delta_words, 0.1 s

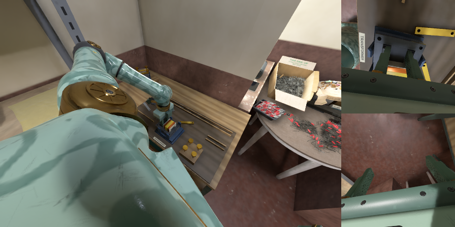R 375 461 -76, 1 100 0, -51 1 86, 110. L -36 545 428, 0 100 1, 63 -1 78, 31. Base. Head 60 48. Camera 1437, 0 74 67, 100 0 0

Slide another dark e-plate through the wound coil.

R right 0 L right 3 up 1 near 2 tipaway 0 close 31 E499500
